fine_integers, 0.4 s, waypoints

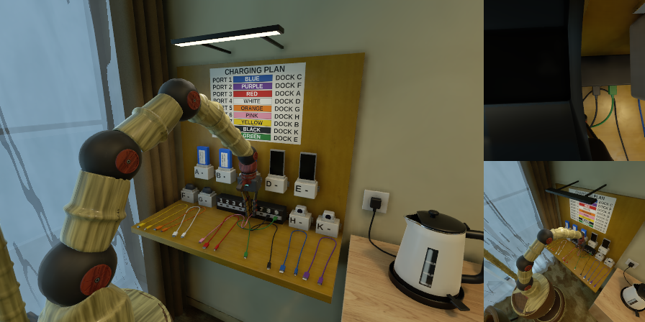R 719 -72 50, 16 -1 -99, -2 -100 0, 15. Base. Camera -181 -457 552, 87 42 -26, 43 -90 0
71861,-7242,5001,31257,-384,2463,1462,0,0,0

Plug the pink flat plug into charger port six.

72157,-7238,5113,31258,-371,2513,2962,-22,-74,0
